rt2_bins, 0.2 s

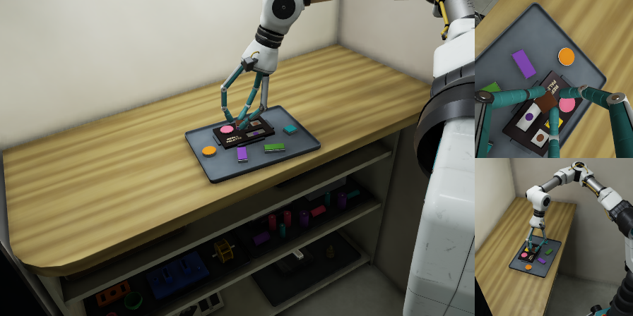R 515 -296 70, 32 24 -92, 87 -45 18, 25, tips 0 -21 199, 13 8 198, -18 10 199. Base. Camera 80 389 577, 43 -66 -61, -87 -49 -8

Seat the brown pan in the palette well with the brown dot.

0 129 101 124 131 124 150 240 128 128 128 128 128 128 128 128 128 128 128 128
